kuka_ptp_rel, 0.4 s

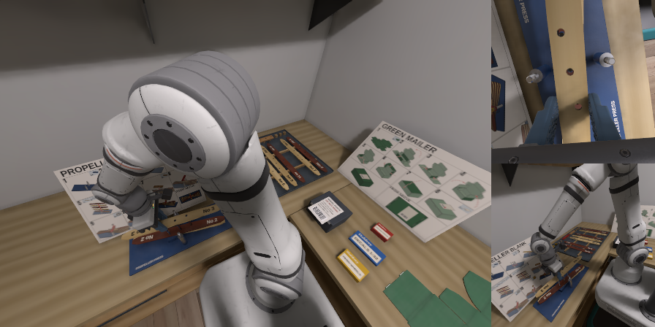R joints -48 14 122 -7 51 147, 339 276 118, -1 -14 -99, -100 8 0, 33. Torso joints 427. Base. Camera -2 117 660, 64 -28 -71, -40 -92 0

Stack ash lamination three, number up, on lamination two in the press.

PTP_REL {A1 0.42, A2 0.10, A3 0.87, A4 0.82, A5 -1.88, A6 -0.86}
GRIP(0.0)
